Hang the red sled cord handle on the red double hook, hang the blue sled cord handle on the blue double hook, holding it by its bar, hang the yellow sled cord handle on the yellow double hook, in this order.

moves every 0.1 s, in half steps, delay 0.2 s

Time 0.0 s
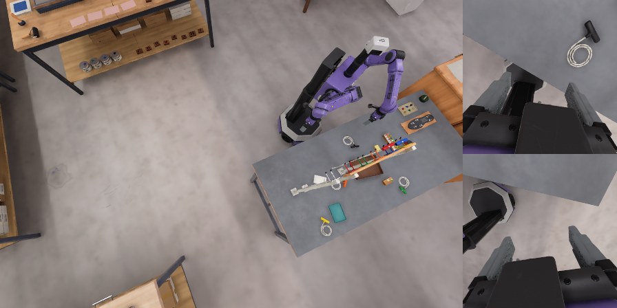C574 R627799383500600500431500428094e695772423 L780861421500600500431500427094e785779500

hold
E508511
E529536
E554567
E573591
E576595
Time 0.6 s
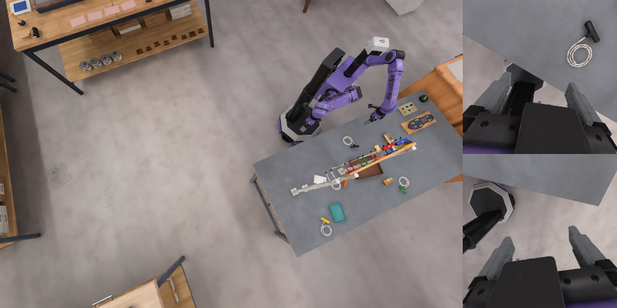C574 R627799383500600500431500428094e695772423 L780861421500600500431500427094e785779500

E560576
hold
hold
hold
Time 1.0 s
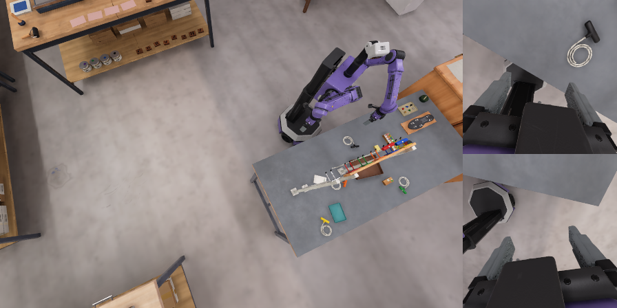C574 R627799383500600500431500427094e695772423 L780861421500600500431500427094e785779500

hold
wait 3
B500500499
B499500495
B498500489
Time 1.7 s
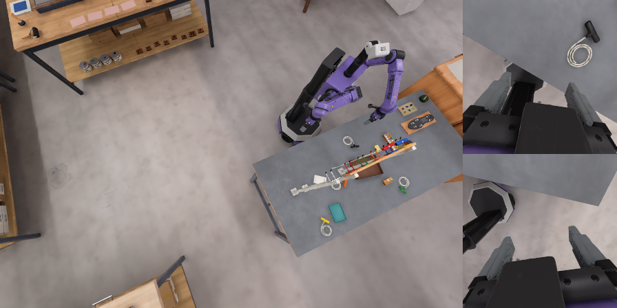C574 R627799383500600500431500427094e695772423 L780861421500600500431500427094e785779500

B497500482
R498500502 B496500475
R498500502 B495500469
R498500502 L498500500 B494500463
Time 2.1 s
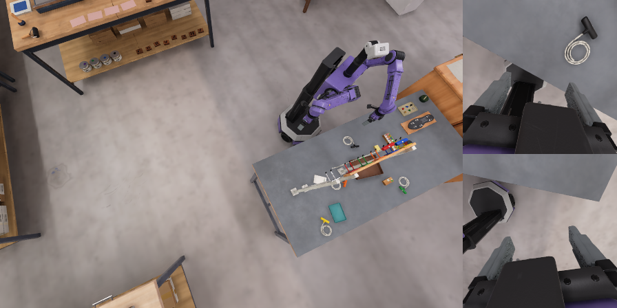C574 R623799387500600500429500430094e693772425 L776862419500600500429500430094e785779499

B494500458
B493500453
R498500502 B491500448
B490501442
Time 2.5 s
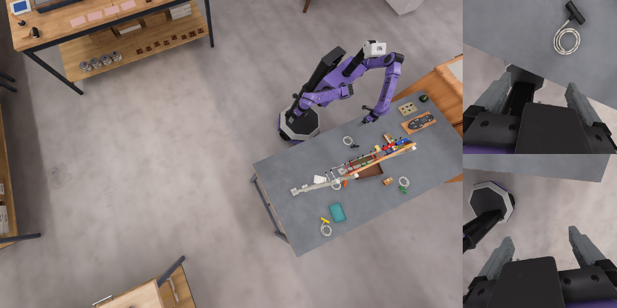C574 R608799399500600500422500438094e683772429 L765862415500600500422500438094e782779494

L498498502 B490501437
B490501433
B488501430
B488501425
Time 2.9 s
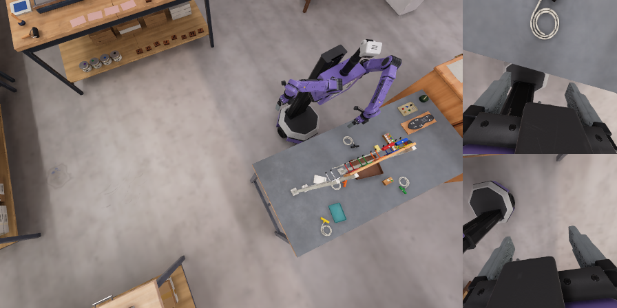C574 R589799423500600500412500452094e668772439 L746861412500600500412500452094e776779487

R499498504 B487501421
B487501418
L500500500 B486501416
B486501414
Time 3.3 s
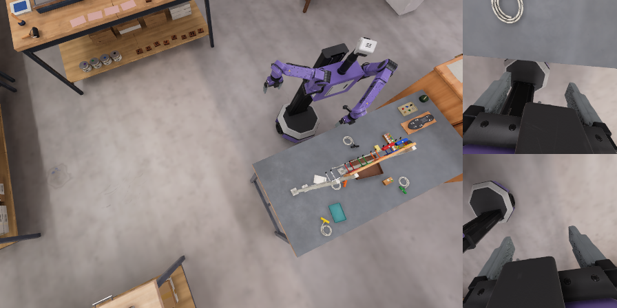C574 R571799456500600500404500472094e652772454 L722861412500600500404500472094e768779479

L500500500 B486501412
B486501410
B485501409
B485501408
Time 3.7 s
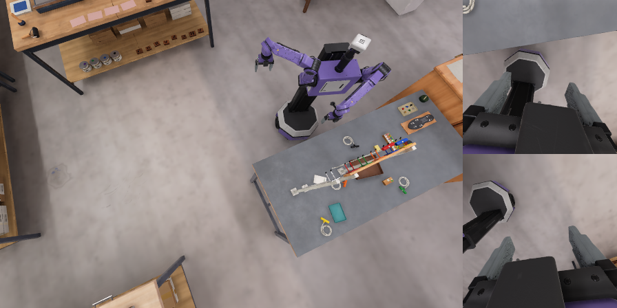C574 R559799498500600500400500496094e637772477 L694862419500600500400500496094e756779472

B485501408
B485501408
B485501409
B486502409
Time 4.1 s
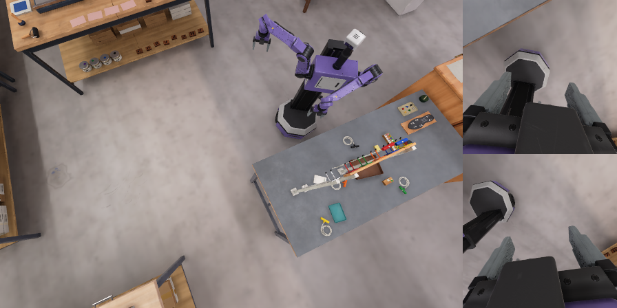C574 R558799545500600500402500522094e628772503 L668861433500600500402500522094e741780469

B486502411
B486501414
B486501417
B487501419
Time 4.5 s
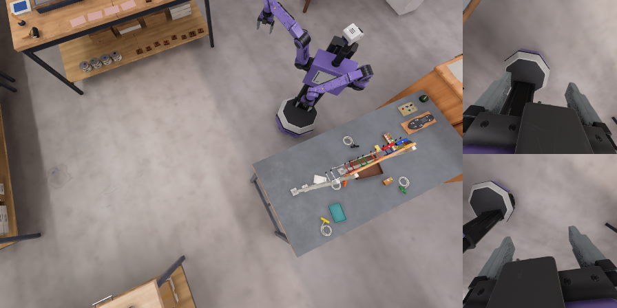C574 R569799589500600500411500546094e627772531 L647862452500600500411500546094e727780469

B487501421
R501500498 B488501426
B489501429
B490501434
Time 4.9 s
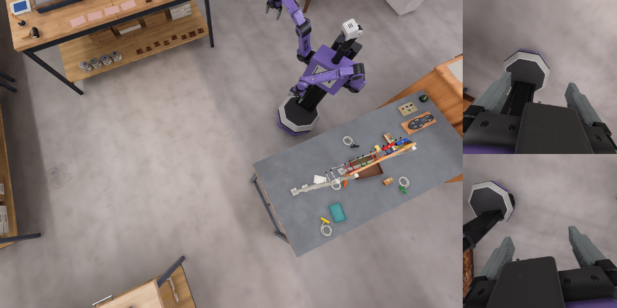C574 R590799628500600500426500567094e633772561 L632861477500600500425500567094e712780473

B490501438
L502500498 B490501444
L502500498 B491501449
B493501454
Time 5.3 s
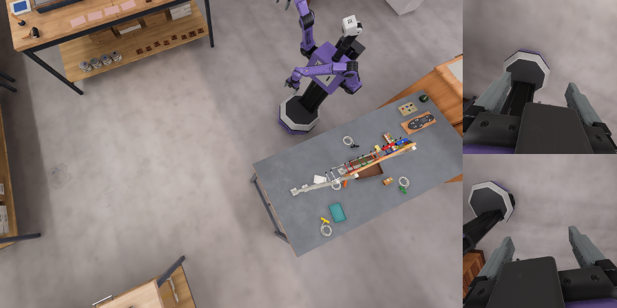C574 R609799650500600500437500578094e639772575 L626862494500600500437500578094e705780477

B494501459
R498500496 B494501465
L500500498 B495501471
R500500498 B496501477
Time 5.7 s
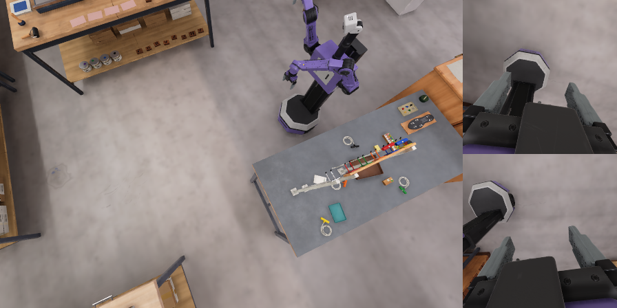C574 R626799665500600500448500585094e647772587 L623861508500600500447500585094e699779481

B498501483
R497498496 L499500496 B499501489
hold
B504501503
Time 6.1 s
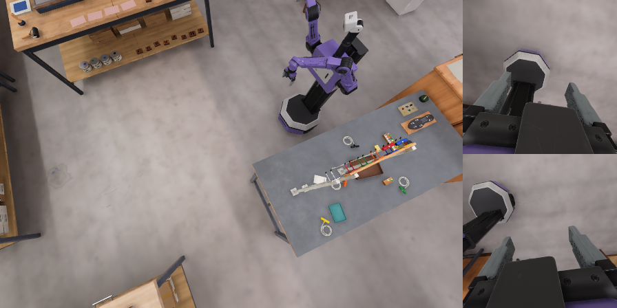C574 R635799671500600500453500588094e651772593 L622861514500600500453500588094e696779484

B511501513
B521501522
R491500493 B530501529
L495504495 B539502536
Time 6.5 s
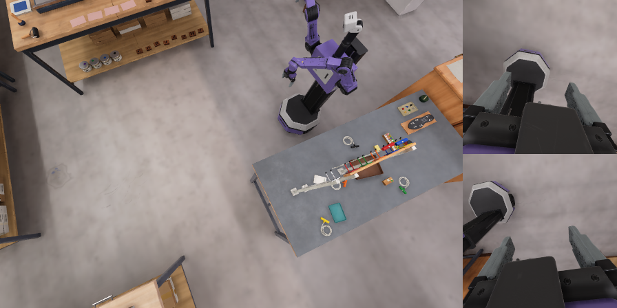C574 R630799668500600500451500587094e649772592 L621861511500600500451500587094e695779483

B546502544
B553502552
R500498496 L500500496 B559503558
R498498494 B564504567
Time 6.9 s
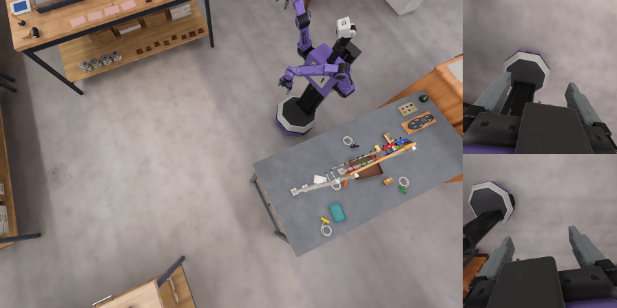C574 R601799647500600500441500581094e632772575 L612861490500600500441500580094e690779472

B568504572
L501502494 B572505574
B574505577
B575505579
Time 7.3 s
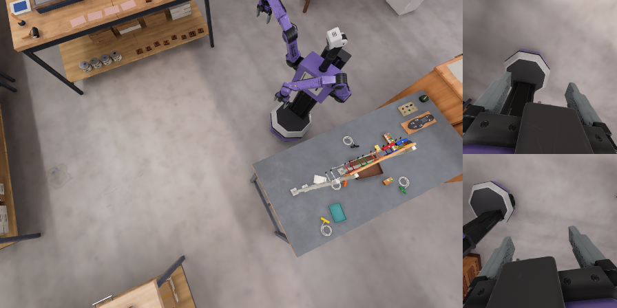C574 R556799600500600500424500566094e600772533 L601861449500600500424500565094e681779447

B575505578
B574505578
B571505576
B568505573
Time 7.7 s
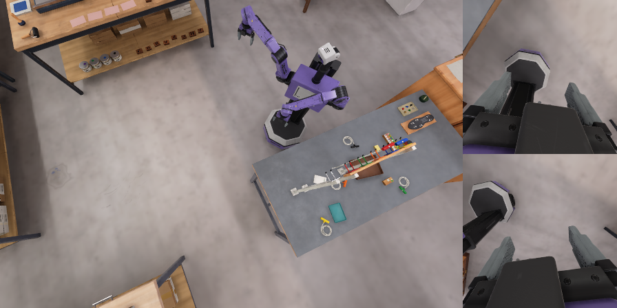C574 R526799551500600500413500549094e584772500 L600862412500600500413500549094e679779429

L504498502 B563505567
B558504561
B552503552
B545502544
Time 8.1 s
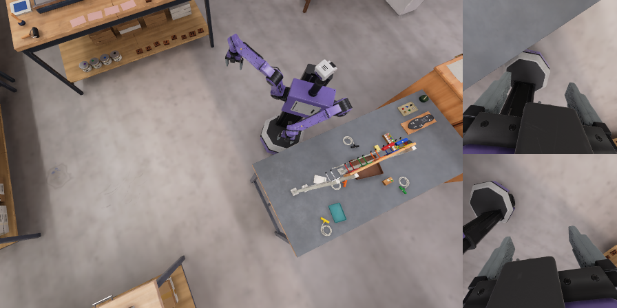C574 R506799494500600500405500530094e573772456 L607862374500600500405500530094e681779406

B537502537
R502500507 B528501529
L500498506 B520501519
R502500510 B511501509
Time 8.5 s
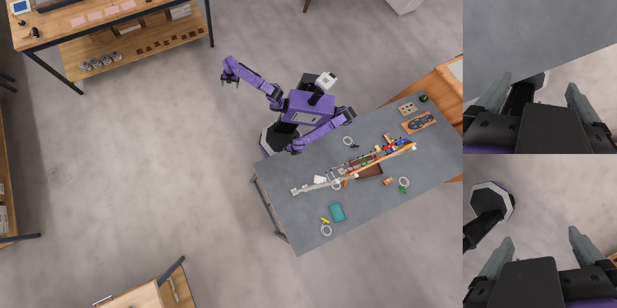C574 R500799457500600500402500518094e571772426 L616862351500600500402500517094e685779391

L497498506
R500500508
L499498504
hold
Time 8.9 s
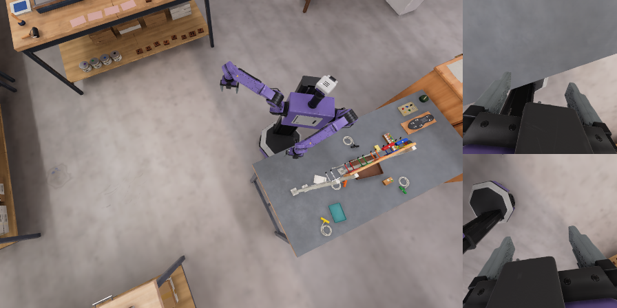C574 R499799450500600500401500516094e571772417 L617862346500600500401500515094e685779387

hold
hold
hold
hold
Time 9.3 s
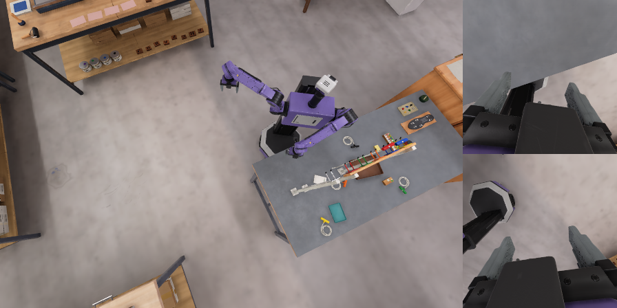C574 R499799450500600500401500515094e571772418 L617862346500600500401500515094e685779387

hold
hold
B500500500 E502500
E515499
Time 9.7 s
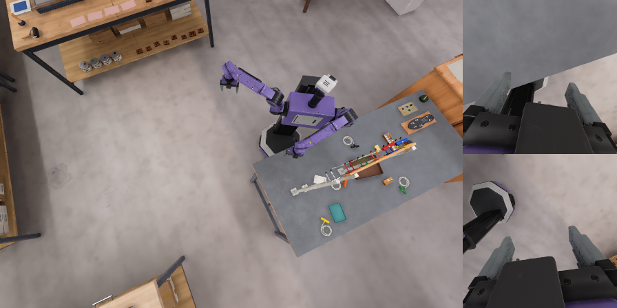C574 R499799450500600500401500515094e571772417 L617861347500600500401500515094e685779387

E541499
E574498
E607498
E633498
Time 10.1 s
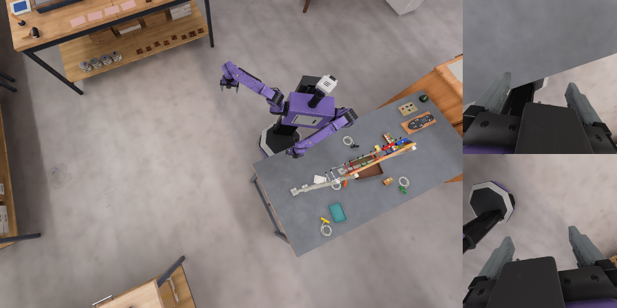C574 R499799450500600500401500515094e571772417 L617862347500600500401500515094e685779387

E651498
E657498
E652497
E636498
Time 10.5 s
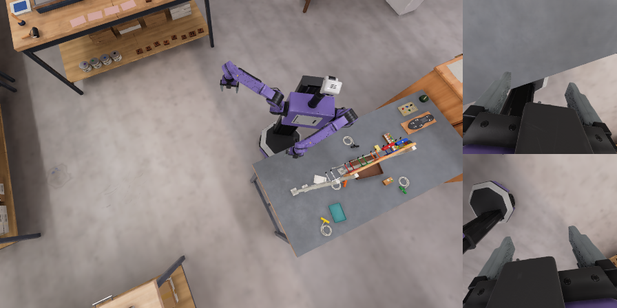C574 R499799450500600500401500515094e571772417 L617862347500600500401500515094e685779387

E609498
E574499
hold
hold
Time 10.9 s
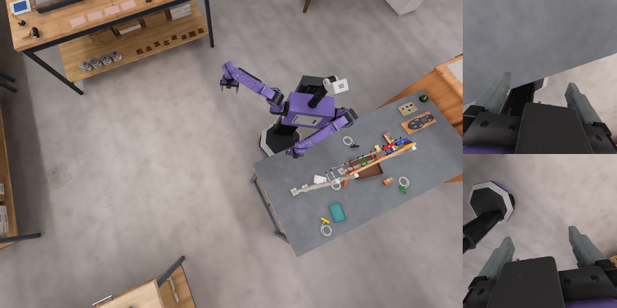C574 R499799450500600500401500515094e571772417 L617862347500600500401500515094e685779387

hold
hold
hold
hold
hold
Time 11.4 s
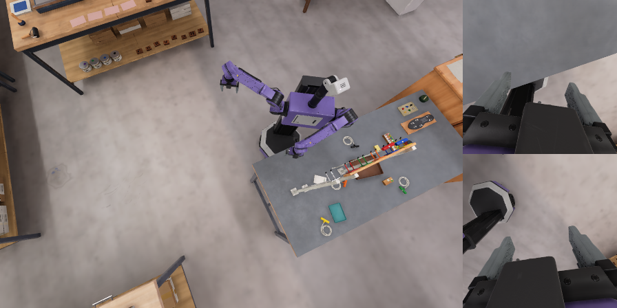C574 R499799450500600500401500515094e571772417 L617862347500600500401500515094e685779387

L503498499500502500500
L513486497497512496500
L530462493489530490500e530488499
L556426483480552481500e554480500
L581386469467576472500e582474502
L604342450455592461500e605470506
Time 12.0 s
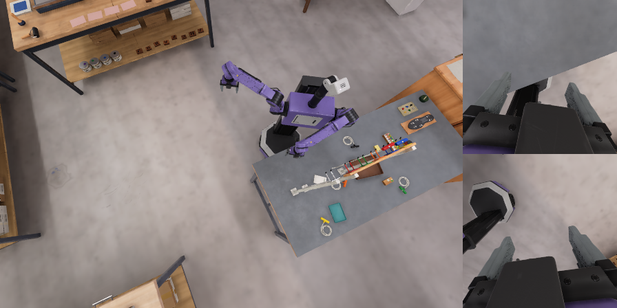C574 R499799450500600500401500515094e571772417 L620859346503600497403503523094e687779388

L627296432439602449500e627472511
L643248418423600436500e642478516
L661204418408590426500e652488524
L675170434396570422500e654500529
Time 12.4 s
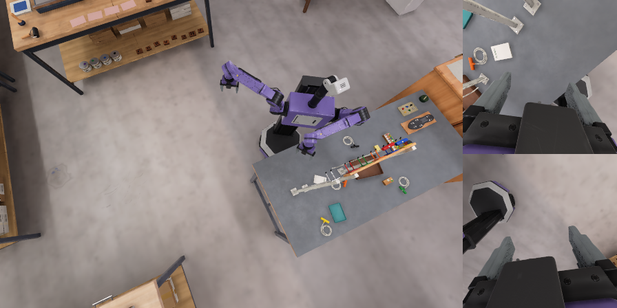C574 R499799450500600500401500515094e571772417 L635835338514594469428531562094e702774388

L690152467393544423500e649512533
L699162505395518428500e637522534
L699196541405498440500e620528532
L681250563421484453500e597528529
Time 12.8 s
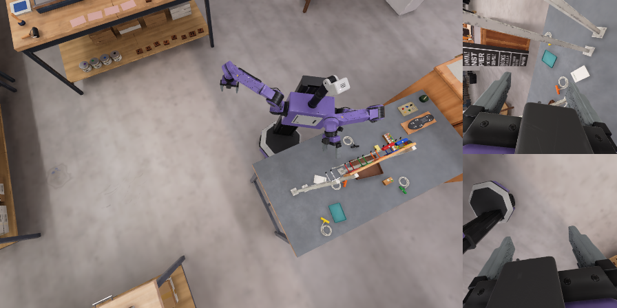C574 R499799450500600500401500515094e571772417 L662785328523555420474583550094e726773391

L646318566440480467500e571524523
L598388550461482480500e544516516
L553442529
hold
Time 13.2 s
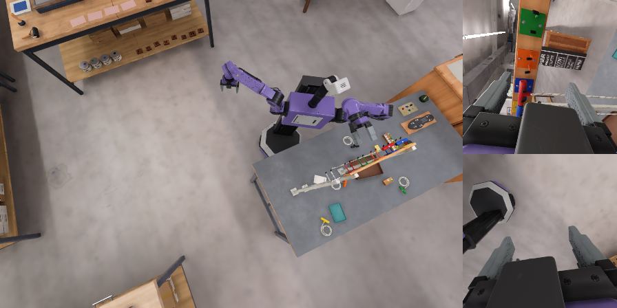C574 R499799450500600500401500515094e571772417 L689748336535512407495599511094e743778396

L505492503
hold
hold
L508502484500496500460
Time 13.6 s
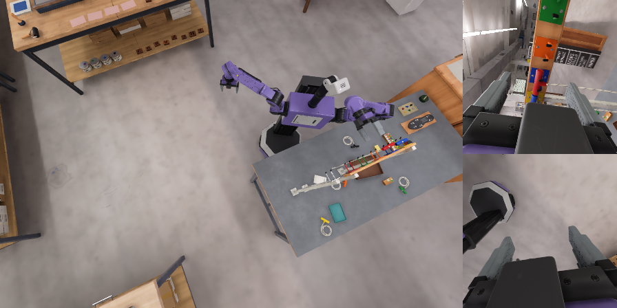C574 R499799450500600500401500515094e571772417 L693743339539505408498600505094e746779397

L516504468500492500460
L525508447500490500460
L530508437498490499500
L533506436e507522461
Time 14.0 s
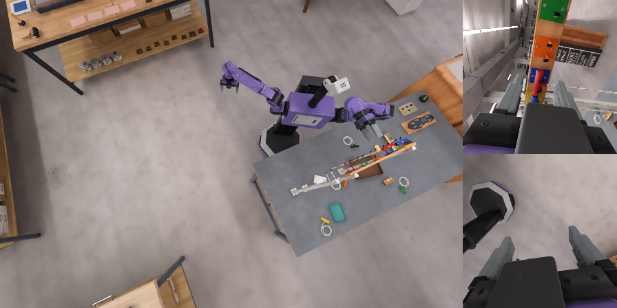C574 R499799450500600500401500515094e571772417 L694743336541505409498600505054e745779396

L532506438
L529504447500498500500
L524502454
L515500470
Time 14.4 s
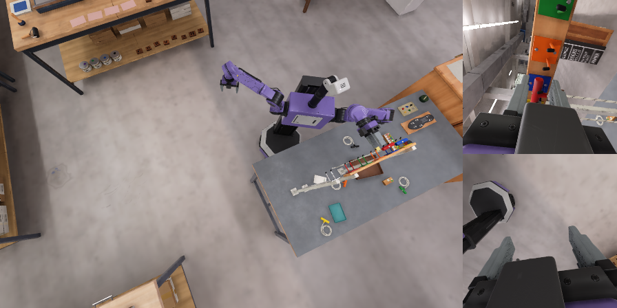C574 R499799450500600500401500515094e571772417 L699744326544505411498600504036e746782391

hold
hold
L503500499500500500464
hold
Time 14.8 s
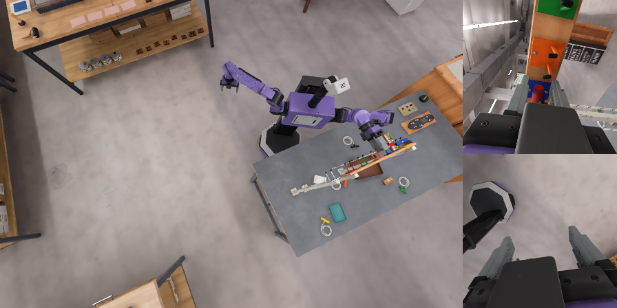C574 R499799450500600500401500515094e571772417 L701744321545505411498600504036e747784388

hold
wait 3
L500488500
L498474504
L492468516
